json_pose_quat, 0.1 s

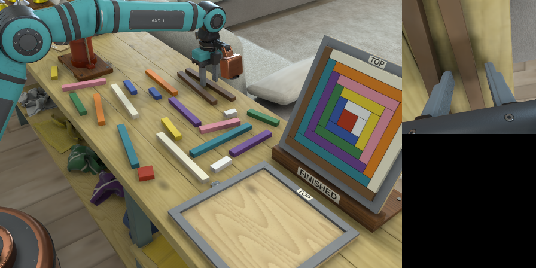R 936 39 23, 0 0 -100, 99 15 0, 42. Base. Camera 329 -1047 719, 37 71 -60, 88 -47 -1
{"arm": {"position": [0.936, 0.039, 0.023], "rotation": [0.000, -0.651, -0.759, 0.001], "gripper": 0.042}, "base": [0.000, 0.000, 0.000]}

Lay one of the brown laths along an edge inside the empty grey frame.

{"arm": {"position": [0.937, 0.038, 0.024], "gripper": 0.002}}
